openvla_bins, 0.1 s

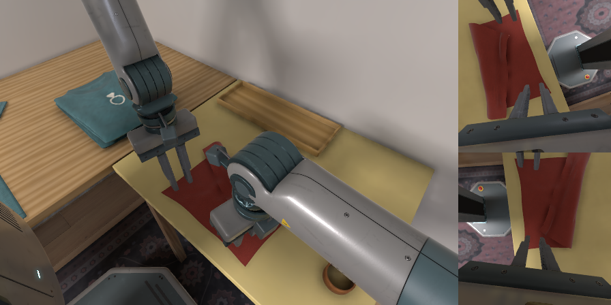R 29 165 509, -5 56 82, 82 -45 36, 26. L -114 67 597, 10 73 68, -82 44 -36, 26. Base. Camera 1343, -3 -65 -76

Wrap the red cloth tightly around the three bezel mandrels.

128 128 128 128 128 128 51 128 128 128 128 128 128 51 127 128 128
